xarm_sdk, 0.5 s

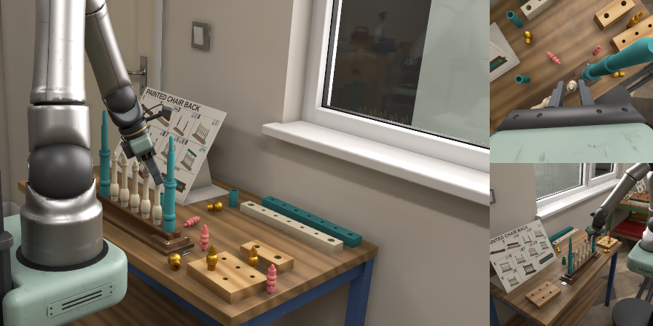R 390 179 165, 37 -21 -91, -50 -87 0, 27. Base. Camera -441 -921 657, 68 66 -31, 71 -70 7
arm.set_servo_cartesian([389.6, 178.8, 165.4, -179.8, -25.1, -29.8])
arm.set_gripper_position(211)
base.move(0.0, 0.0, 0.0)

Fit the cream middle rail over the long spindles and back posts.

arm.set_servo_cartesian([385.5, 188.7, 204.8, -180.2, -24.5, -30.1])
arm.set_gripper_position(404)
base.move(0.0, -0.2, 0.0)
